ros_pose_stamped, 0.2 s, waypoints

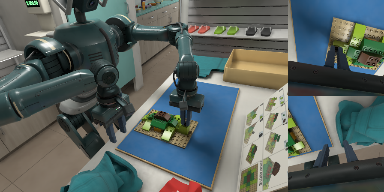R 349 -252 142, 1 0 -100, -6 -100 0, 38. L 496 -38 78, 1 0 -100, -100 1 -1, 8. Base. Camera 668 -559 543, -47 70 -53, 86 51 -9
right_pose: {position: {x: 0.3494, y: -0.2517, z: 0.1423}, orientation: {x: 1.000, y: -0.030, z: 0.005, w: 0.002}}
right_gripper: {position: 0.0384}
left_pose: {position: {x: 0.4959, y: -0.0384, z: 0.0781}, orientation: {x: -0.703, y: 0.711, z: -0.002, w: 0.003}}
left_gripper: {position: 0.0082}
base: {forward: 0.0000, left: 0.0000, turn_left: 0.000}

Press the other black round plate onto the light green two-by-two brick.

right_pose: {position: {x: 0.3511, y: -0.2516, z: 0.1424}, orientation: {x: 1.000, y: -0.030, z: 0.004, w: 0.002}}
left_pose: {position: {x: 0.4965, y: -0.0376, z: 0.0731}, orientation: {x: -0.703, y: 0.711, z: 0.001, w: 0.001}}
left_gripper: {position: 0.0001}
base: {forward: -0.0001, left: 0.0001, turn_left: 0.000}
